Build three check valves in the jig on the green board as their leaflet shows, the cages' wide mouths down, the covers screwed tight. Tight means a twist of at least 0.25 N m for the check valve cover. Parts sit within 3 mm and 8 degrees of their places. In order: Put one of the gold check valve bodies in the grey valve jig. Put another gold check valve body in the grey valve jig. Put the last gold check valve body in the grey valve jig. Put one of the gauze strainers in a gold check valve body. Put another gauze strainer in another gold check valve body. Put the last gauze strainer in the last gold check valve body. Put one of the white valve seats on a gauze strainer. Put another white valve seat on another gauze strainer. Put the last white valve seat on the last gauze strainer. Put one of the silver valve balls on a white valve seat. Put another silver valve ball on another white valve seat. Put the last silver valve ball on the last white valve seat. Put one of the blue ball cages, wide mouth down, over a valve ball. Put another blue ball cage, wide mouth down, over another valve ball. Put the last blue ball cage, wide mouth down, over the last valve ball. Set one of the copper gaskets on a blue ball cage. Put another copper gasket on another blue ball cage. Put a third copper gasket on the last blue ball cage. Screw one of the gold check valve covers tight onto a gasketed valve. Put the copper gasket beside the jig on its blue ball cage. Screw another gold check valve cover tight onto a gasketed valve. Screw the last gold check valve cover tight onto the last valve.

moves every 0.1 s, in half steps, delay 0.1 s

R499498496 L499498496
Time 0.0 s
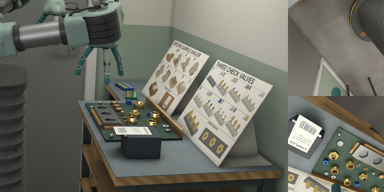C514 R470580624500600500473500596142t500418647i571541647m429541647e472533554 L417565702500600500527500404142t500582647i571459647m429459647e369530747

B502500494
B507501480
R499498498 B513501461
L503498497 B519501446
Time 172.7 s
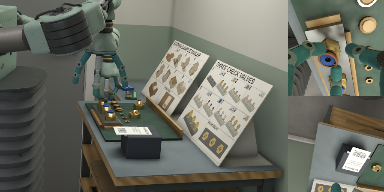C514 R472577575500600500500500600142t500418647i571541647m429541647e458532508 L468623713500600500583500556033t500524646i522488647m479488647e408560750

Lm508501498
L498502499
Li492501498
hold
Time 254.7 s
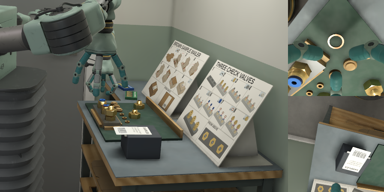C514 R472577575500600500500500600142t500418647i571541647m429541647e458532508 L462624733500600500498500600040t500528632i524486633m476486633e395555753

L499514498
L499530498
L499552498
L498564499
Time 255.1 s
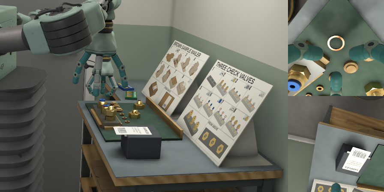C514 R472577575500600500500500600142t500418647i571541647m429541647e458532508 L462628733500600500498500600040t500528632i524486633m476486633e396556753

L498562499
L498552499
L498536499
L498524499
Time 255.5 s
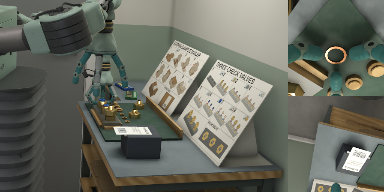C514 R472577576500600500500500600142t500418647i571541647m429541647e458532508 L462637733500600500498500600040t500528632i524486633m476486633e397558752

hold
hold
hold
Lm501500500
Li499499501
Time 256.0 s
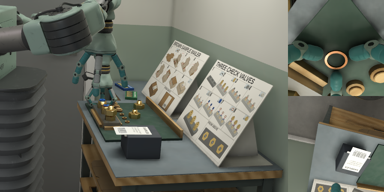C514 R472577575500600500500500600142t500418647i571541647m429541647e458532508 L462639733500600500498500600039t500528632i524486632m476486632e397559752

Lm501500501
Lt500496501i496501501m504501501
Lt500495500i496502500m504502500
Li496502500m505502500
Lt500497500i496502500m505503500
L498502499t500497500i496502500
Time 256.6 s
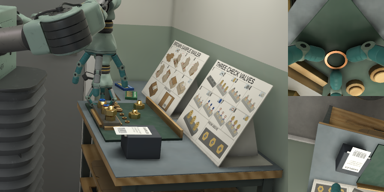C514 R472577575500600500500500600142t500418647i571541647m429541647e458532508 L462639733500600500498500600032t500523632i521488632m479488632e397559752

Li496502500m504502500
Lt500497500i496502500m504502500
Lt500501500i500500501m501500500
Lt500499499i497501498m503502498
Lt500498498i496502497m504502497
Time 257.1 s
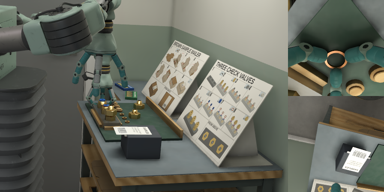C514 R472577575500600500500500600142t500418647i571541647m429541647e458532508 L462639733500600500498500600027t500522632i519489632m482490632e397559752

L498500501t500498499i496502498m504502498
L498492501
L498482499
L498462494
L501440483
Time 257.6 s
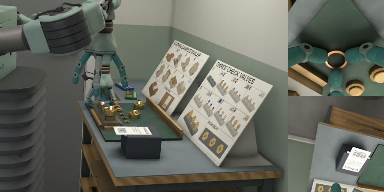C514 R472577576500600500500500600142t500418647i571541647m429541647e458532508 L462638733500600500498500600026t500522632i518490632m483490632e397558752

L504420457e512482499
L507410429e528484496
L510414404e545486491
L511432393
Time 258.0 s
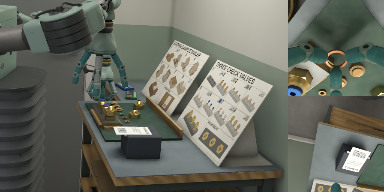C514 R472576576500600500500500600142t500418647i571541647m429541647e458532508 L463627726501600500498500600026t500522632i518490632m483490632e399556752

L511460406
L506486427
L502504456
L500514477
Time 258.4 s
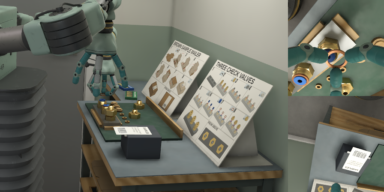C514 R472577575500600500500500600142t500418647i571541647m429541647e458532508 L465621712500600500498500600026t500522632i518490632m483490632e406556750

hold
hold
hold
hold
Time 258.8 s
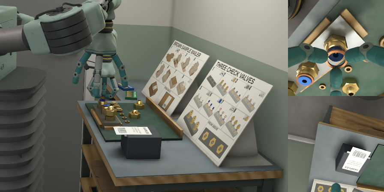C514 R472576576500600500499500600142t500418647i571541647m429541647e458532508 L465623711500600500498500600026t500522632i518490632m483490632e407556750

L498498499
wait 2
L498500499
L497502497
L497506497i498502499m503502499
L497508497
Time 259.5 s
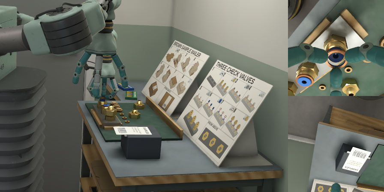C514 R472577575500600500500500600142t500418647i571541647m429541647e458532508 L465623711500600500498500600026t500522632i518490632m483490632e407557750

L497510497
L498508499
L498506499
hold
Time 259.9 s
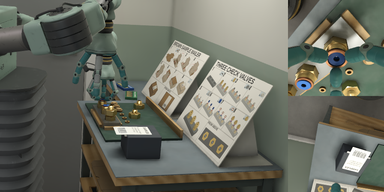C514 R472577575500600500500500600142t500418647i571541647m429541647e458532508 L465625711500600500498500600025t500522632i518490632m483490632e407557750

hold
hold
Li498502499m502502499
Lt500499500i499501500m501501500
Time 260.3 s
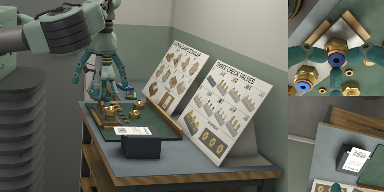C514 R472577575500600500500500600142t500418647i571541647m429541647e458532508 L465625711500600500498500600025t500522632i518490632m483490632e407557750

Lt500501500i501500500m499500500
Lt500502500i502499500m498499500
Lt500504500i504498500m497498500
Lt500506500i505497500m494496500
Li505497500m494496500
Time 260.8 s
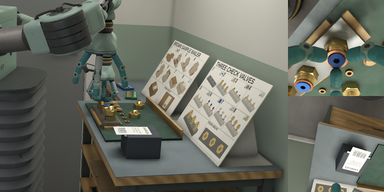C514 R472577576500600500500500600142t500418647i571541647m429541647e458532508 L465626711500600500498500600031t500525632i521489632m481489632e407557750

L498494499i503497500
L498486499
L498474499
L499462498
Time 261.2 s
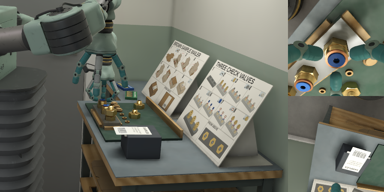C514 R472577576500600500500500600142t500418647i571541647m429541647e458532508 L465625711500600500498500600041t500529632i524486632m475486633e407557750

L499456496
L499464496
hold
L498488499
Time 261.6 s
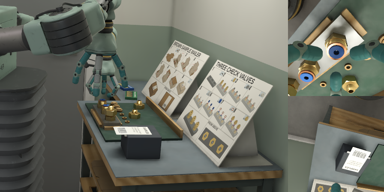C514 R472577575500600500500500600142t500418647i571541647m429541647e458532508 L465619711500600500498500600041t500529632i524486632m475486633e407555750

hold
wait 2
Li501500501
Lt500506506i506497506m495497506
Lt500518513i520489514m480489514
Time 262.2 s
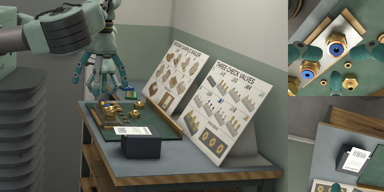C514 R472577575500600500500500600142t500418647i571541647m429541647e458532508 L465619711500600500498500600042t500529633i525486633m475486633e406555750

Lt500537515i531482515m469482515
Lt500544508i535479508m464479508
Lt500533501
Lt500517498i516490498m484490498
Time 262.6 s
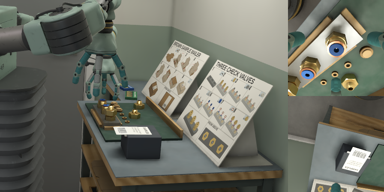C514 R472577575500600500500500600142t500418647i571541647m429541647e458532508 L465619711500600500498500600123t500571649i559466649m440465649e406555750

hold
Lm496498499
Lt500495500i497502500m503502500
L502496501t500485500i490506500m510506500
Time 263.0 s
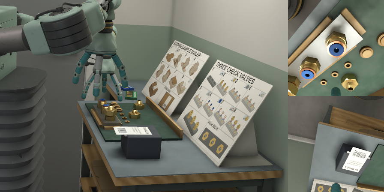C514 R472577575500600500500500600142t500418647i571541647m429541647e458532508 L465619711500600500498500600142t500580647i570459647m430460647e406555750

L507496504t500487500
L513496509500502500500t500491499i492505499m508505499
L518494513t500495499i491505499m509505499
L524494518i491506500m509506500
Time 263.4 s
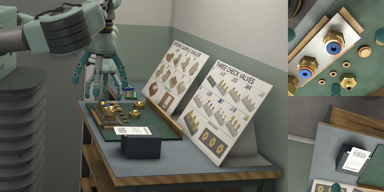C514 R472577575500600500500500600142t500418647i571541647m429541647e458532508 L467619712500600500499500600116t500566647i557467647m443467647e407555750

L529492521502502499500t500495500i490506500m510506500
L534492526t500494500i490506500m510506500
L539492528502502499500t500492500i490506500m510506500
L544492531500502500500t500492500i490506500m510506500
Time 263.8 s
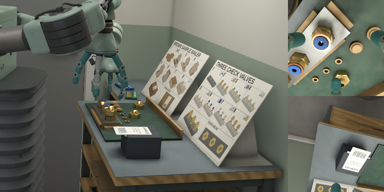C514 R472577576500600500500500600142t500418647i571541647m429541647e458532508 L472618716500600500500500600092t500559646i545474647m455474647e410555749

L547492533500504500500t500492500i490506500m510506500
L547492534t500492500i490506500m510506500
L547492534t500492500i490506500m510506500
L547494534502502499500t500489500i496503500m505502500
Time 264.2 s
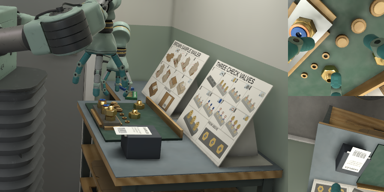C514 R472577576500600500500500600142t500418647i571541647m429541647e458532508 L480617721500600500502500600068t500548647i534481647m466481647e414555748

L547494534502502499500t500488500i496502500m504502500
L547496534502504499500t500492500i499500500m501500500
L547496534t500498500i493504499m507504499
L547496534t500497500i499501500m501501500
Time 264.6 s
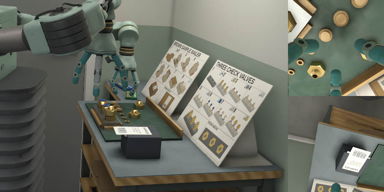C514 R472577575500600500500500600142t500418647i571541647m429541647e458532508 L487617727499600500503500600055t500538647i530483647m470483647e419555745

L547498534499502498500i497502499m503502499
L547500534499504498500t500493498i495503498m505503498
L547502533t500498500i501499500m498499500
L544506531i503498501
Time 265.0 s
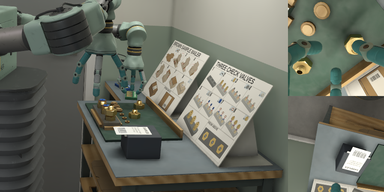C514 R472577575500600500500500600142t500418647i571541647m429541647e458532508 L495617733500600499505501600045t500533646i525485645m475485645e425555743

L539508528502502499500
L529512523
L523516516
L513518511
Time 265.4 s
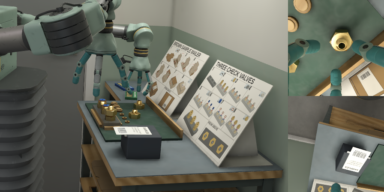C514 R472577575500600500500500600142t500418647i571541647m429541647e458532508 L501620737500600500506500600052t500534647i529483647m471483646e430556740

L508518506
L502514501
L500512500
hold
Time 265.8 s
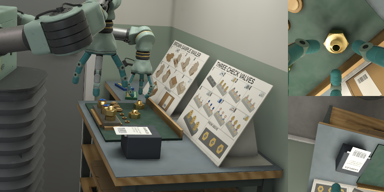C514 R472577575500600500500500600142t500418647i571541647m429541647e458532508 L502623738500600500506500600052t500534647i529483647m471483646e431557739

hold
hold
hold
L497516497
L497534497
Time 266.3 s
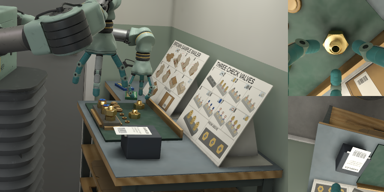C514 R472577575500600500500500600142t500418647i571541647m429541647e458532508 L502624738500600500506500600052t500534647i529483647m471483646e431558738

L498550499
L498552499
L498542499
L498530499
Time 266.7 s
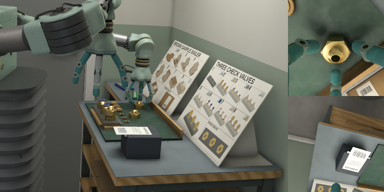C514 R472577576500600500500500600142t500418647i571541647m429541647e458532508 L502632738500600500506500600052t500534647i529483647m471483646e432562738

L497516497
hold
hold
hold
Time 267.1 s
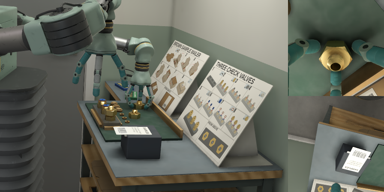C514 R472577575500600500500500600142t500418647i571541647m429541647e458532508 L502634738500600500506500600052t500534647i529483647m471483646e432563737

hold
Lt500495500i496503500m504502500
hold
Lt500495500i496502500m504502500
Lt500495500i495502500m504502500
Lt500495500i495502500m504502500
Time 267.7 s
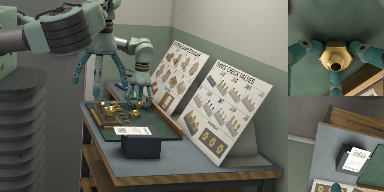C514 R472577575500600500500500600142t500418647i571541647m429541647e458532508 L502634738500600500506500600042t500529647i525486647m474485646e432563737

Lt500498500i496503500m504502500
L498496499t500501500i500500499m504502500
Lt500495498i494504497m505503498
Lt500489496i487507494m511507495
Li487508495
L498492499
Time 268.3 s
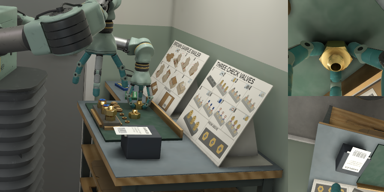C514 R472577575500600500500500600142t500418647i571541647m429541647e458532508 L502634738500600500506500600036t500526646i523487646m478487646e432563737

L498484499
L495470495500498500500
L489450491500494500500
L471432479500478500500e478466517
